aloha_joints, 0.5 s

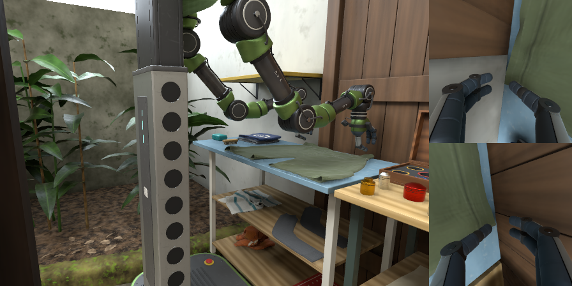R joints 4 31 80 0 -112 -4, 728 -261 864, 63 0 -78, 78 0 63, 28, tips 0 -23 145, 12 22 146, -12 22 146. L joints -15 34 75 0 -110 14, 728 75 865, 63 0 -77, -77 0 -63, 28, tips 0 23 145, 12 -22 147, -12 -22 147. Torso joints 555. Base. Camera -401 -896 1073, 49 86 -18, 87 -49 0
[-0.255, 0.592, 1.317, 0.002, -1.916, 0.250, 0.22, 0.000, 0.023, 0.145, 0.012, -0.022, 0.147, -0.012, -0.022, 0.147, 0.070, 0.546, 1.395, -0.005, -1.951, -0.072, 0.22, 0.000, -0.023, 0.145, 0.012, 0.022, 0.146, -0.012, 0.022, 0.146, 0.555, 0.000, 0.000, 0.000]

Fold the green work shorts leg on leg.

[-0.263, 0.562, 1.398, -0.023, -1.893, 0.249, 0.22, 0.000, 0.024, 0.145, 0.012, -0.023, 0.146, -0.012, -0.023, 0.146, 0.074, 0.513, 1.478, 0.006, -1.923, -0.071, 0.23, 0.000, -0.024, 0.145, 0.012, 0.023, 0.146, -0.012, 0.023, 0.146, 0.555, 0.000, 0.000, 0.000]
